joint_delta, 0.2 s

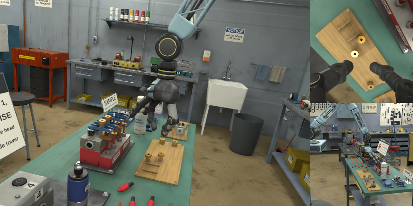R joints 9 39 9 116 -13 27 36, 642 -21 125, 0 -1 -100, 89 -45 0, 31, tips 0 -28 175, 30 124 157, 0 27 178, -30 125 157. Torso joints 567. Camera 392 674 415, 36 -89 -27, -91 -40 12

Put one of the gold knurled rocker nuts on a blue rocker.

R507529503515477463462501t500500500i500499500m500500500r500500500
